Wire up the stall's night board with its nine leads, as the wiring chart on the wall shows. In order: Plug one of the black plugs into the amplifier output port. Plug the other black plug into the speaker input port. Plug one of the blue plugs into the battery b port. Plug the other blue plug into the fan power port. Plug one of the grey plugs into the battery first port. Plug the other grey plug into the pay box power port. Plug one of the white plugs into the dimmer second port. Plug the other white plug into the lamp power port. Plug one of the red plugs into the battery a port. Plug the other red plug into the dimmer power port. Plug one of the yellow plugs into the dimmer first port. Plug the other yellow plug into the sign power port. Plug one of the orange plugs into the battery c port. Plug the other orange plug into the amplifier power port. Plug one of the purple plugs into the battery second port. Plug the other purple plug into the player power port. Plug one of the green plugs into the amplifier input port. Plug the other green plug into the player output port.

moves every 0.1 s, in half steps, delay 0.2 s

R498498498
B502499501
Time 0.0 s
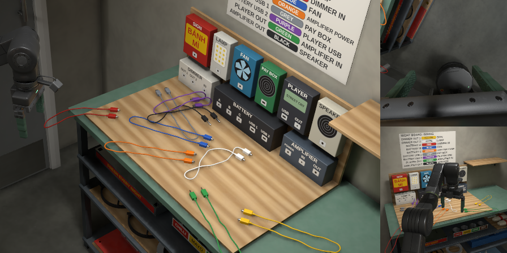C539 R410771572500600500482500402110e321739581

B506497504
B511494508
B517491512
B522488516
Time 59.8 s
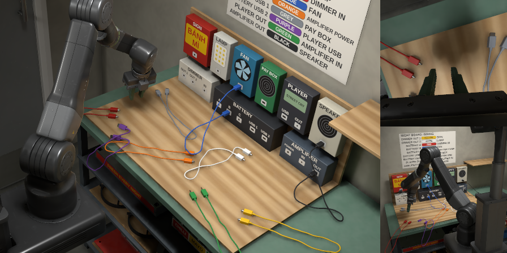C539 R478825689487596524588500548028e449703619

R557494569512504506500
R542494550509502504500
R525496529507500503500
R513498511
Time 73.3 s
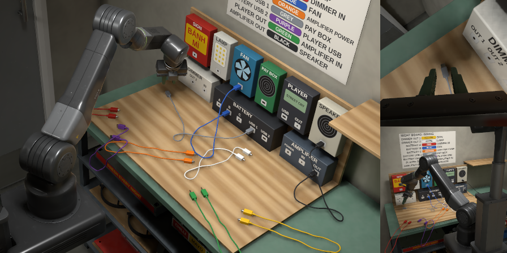C539 R506826713492590543598500519028e463718628

R501544496500488500500
R500530498502494500500
R500516498
R499506496
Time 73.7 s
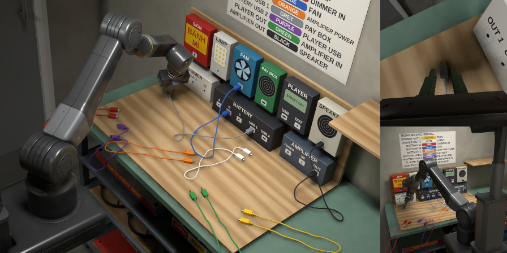C539 R506836713485590540594500534028e467726631

hold
hold
hold
R500498498500500500472
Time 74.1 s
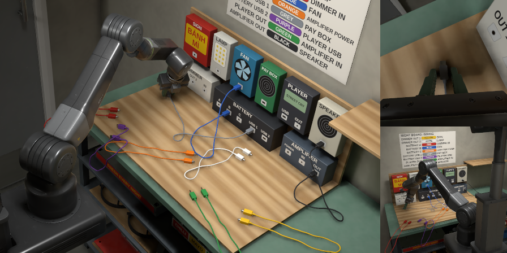C539 R506839712485590541594500535028e468727632

hold
hold
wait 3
R501486496
R501466496
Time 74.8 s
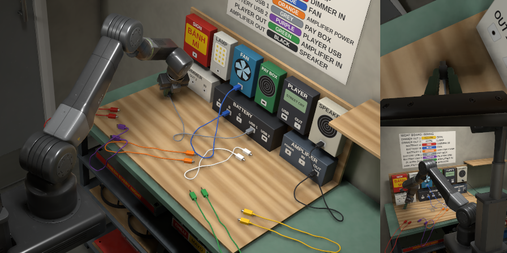C539 R506839713485590541594500535015e468727632

R508438488500504500500
R517412476500510500500
R531404456500520500500
R547412436500530500500
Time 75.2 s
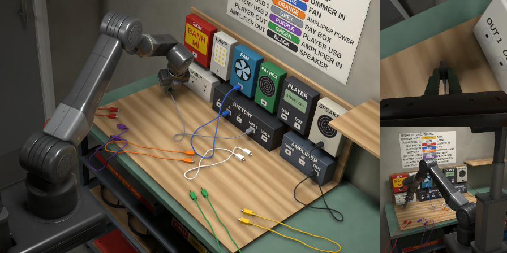C539 R507832712485590541594500534015e467723629

R558422423500536500500
R564428420500538500500
R566428421500538500500
R566428421498538500500
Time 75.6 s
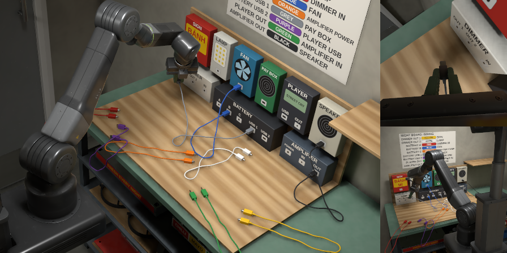C539 R516812699494590543599500514015e466708616

R570434419498540500500
R573446414500542500500
R576460411500544500500
R580476408500546500500
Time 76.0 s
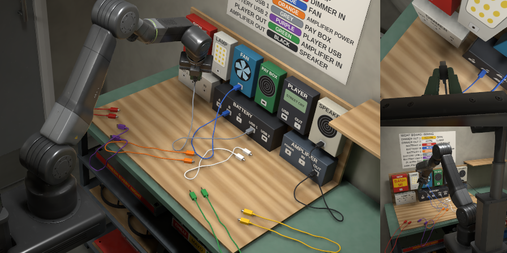C539 R532797681507590543599500483015e466698603

R584494407500546498500
R588510410498546498500
R593526421498544500500
R596540437500540500500
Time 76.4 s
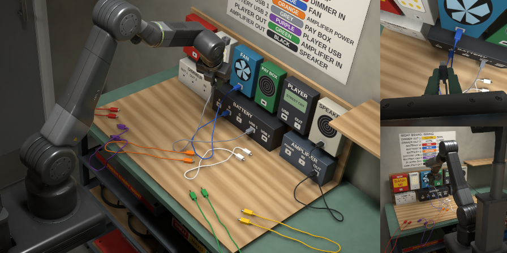C539 R550792661521590538587500451015e468694594

R592542465500532498500
R585534497500522498500
R566524518500512498500
R542516521
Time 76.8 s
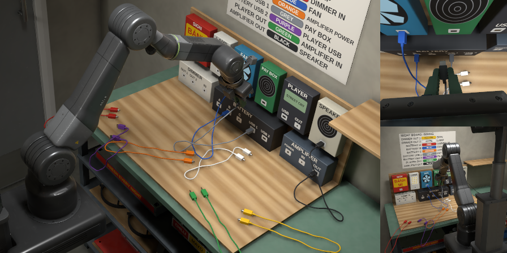C539 R571799648531590530569501427015e480701594

R520506516
hold
hold
hold
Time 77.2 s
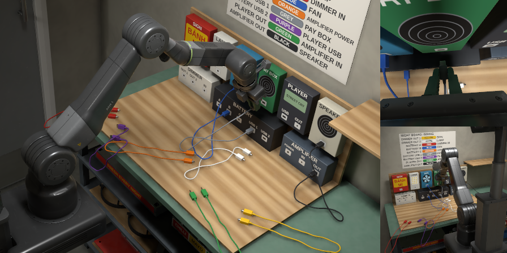C539 R581803651533590528564500424015e487709598

hold
hold
R498498500
R497498503
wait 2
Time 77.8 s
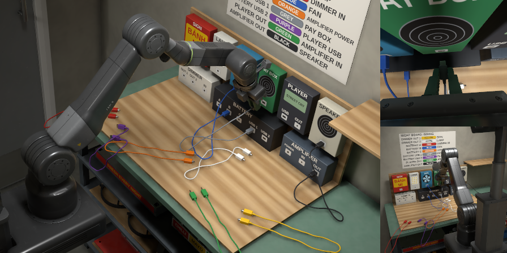C539 R582803652533590528565500424015e487709598

hold
R507498505
R517498511500502502500
R517500513
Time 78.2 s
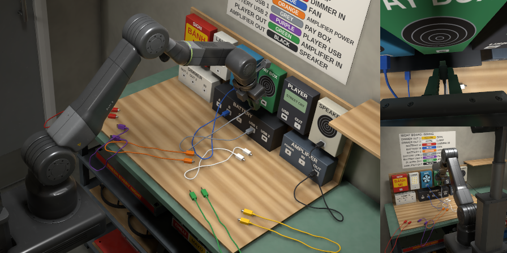C539 R581803652533590528565500424015e487709599

R513500511500500500500
R513498511
R515496513
R516500515
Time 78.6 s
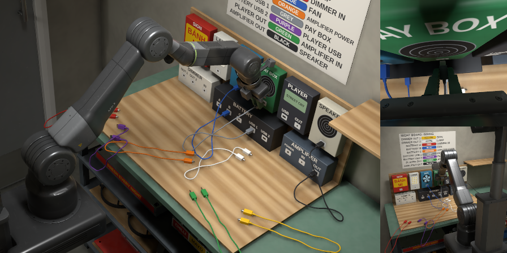C539 R585803655533590528564500423015e489713601

R518500514
R515500513
R510500508
R505500505
